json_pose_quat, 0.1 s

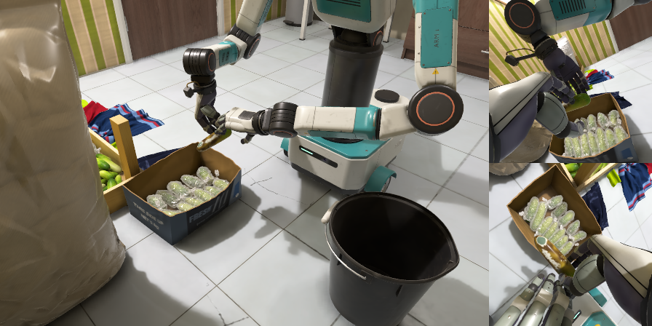R 428 -174 320, -23 61 -76, 6 -77 -64, 24, tips 20 31 121, 22 71 123, 4 68 122, -12 65 120, -28 65 107. L 419 -120 336, -9 -48 -87, -27 85 -44, 51, tips 15 -12 122, 22 -80 123, 5 -75 122, -13 -82 119, -27 -85 106. Camera 1021 514 883, -57 -56 -60, -70 71 0
{"right": {"position": [0.428, -0.174, 0.320], "rotation": [0.335, -0.935, -0.066, 0.098], "gripper": 0.024, "thumb": [0.020, 0.031, 0.121], "index": [0.022, 0.071, 0.123], "middle": [0.004, 0.068, 0.122], "ring": [-0.012, 0.065, 0.120], "little": [-0.028, 0.065, 0.107]}, "left": {"position": [0.419, -0.120, 0.336], "rotation": [0.077, 0.123, -0.960, 0.241], "gripper": 0.051, "thumb": [0.015, -0.012, 0.122], "index": [0.022, -0.080, 0.123], "middle": [0.005, -0.075, 0.122], "ring": [-0.013, -0.082, 0.119], "little": [-0.027, -0.085, 0.106]}}

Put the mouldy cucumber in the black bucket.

{"right": {"position": [0.424, -0.171, 0.319], "rotation": [0.335, -0.934, -0.070, 0.101], "gripper": 0.009, "thumb": [0.016, 0.052, 0.112], "index": [0.021, 0.050, 0.118], "middle": [0.004, 0.061, 0.120], "ring": [-0.012, 0.059, 0.118]}, "left": {"position": [0.452, -0.127, 0.356], "rotation": [0.073, 0.121, -0.956, 0.257], "gripper": 0.056, "index": [0.021, -0.084, 0.123], "middle": [0.003, -0.085, 0.123], "ring": [-0.013, -0.084, 0.119], "little": [-0.027, -0.084, 0.106]}}
